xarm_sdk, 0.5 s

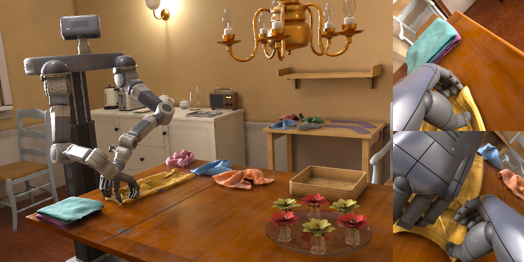R 439 -191 776, 1 4 -100, 11 99 4, 40, tips 15 19 124, 21 74 125, 4 75 125, -13 74 121, -28 76 109. L 327 -174 777, 0 1 -100, 10 100 1, 40, tips 14 -19 124, 21 -74 125, 4 -74 125, -13 -75 122, -27 -76 109. Base. Camera 1687 -1253 1362, -61 77 -19, 79 61 -7
right.set_servo_cartesian([438.5, -190.9, 776.3, 177.5, 0.3, 173.5])
right.set_gripper_position(355)
right.move_thumb(14.9, 19.4, 124.2)
right.move_index(21.4, 74.3, 125.2)
right.move_middle(4.2, 74.6, 125.1)
right.move_ring(-12.5, 74.3, 121.3)
right.move_little(-27.9, 76.4, 109.5)
left.set_servo_cartesian([326.7, -174.2, 776.8, 179.2, 0.0, 174.5])
left.set_gripper_position(353)
left.move_thumb(14.5, -18.9, 124.1)
left.move_index(21.0, -74.0, 125.4)
left.move_middle(4.2, -73.7, 125.2)
left.move_ring(-12.5, -74.9, 121.9)
left.move_little(-27.4, -76.4, 109.1)
base.move(0.0, 0.0, 0.0)

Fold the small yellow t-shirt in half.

right.set_servo_cartesian([438.5, -188.9, 772.5, 177.4, 0.0, 173.5])
right.set_gripper_position(0)
right.move_thumb(18.7, 59.4, 110.6)
right.move_index(20.7, 50.6, 119.4)
right.move_middle(4.3, 60.1, 121.3)
right.move_ring(-12.5, 64.1, 121.3)
right.move_little(-28.0, 66.4, 109.5)
left.set_servo_cartesian([327.3, -172.3, 773.3, 179.5, -0.1, 174.5])
left.set_gripper_position(0)
left.move_thumb(18.0, -57.7, 112.7)
left.move_index(20.7, -50.3, 120.3)
left.move_middle(4.2, -59.0, 121.8)
left.move_ring(-12.5, -63.2, 121.9)
left.move_little(-27.5, -64.9, 109.1)
base.move(0.1, 0.2, 0.0)
